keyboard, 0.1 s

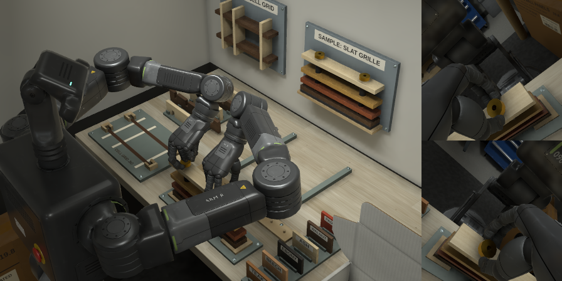R -22 1035 1144, 0 100 0, -73 0 -68, 28, tips 15 25 125, 24 69 126, 6 68 126, -10 40 66, -21 39 59. L -127 1036 1278, 0 100 -1, 83 0 55, 23, tips 16 -27 124, 24 -65 125, 6 -64 126, -10 -43 56, -22 -42 51. Base. Camera 2040, -3 61 80, 100 6 0

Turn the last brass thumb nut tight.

R> e1 x19 thumb 0 3 0 index 0 -4 1 middle 0 -2 0 L> z2
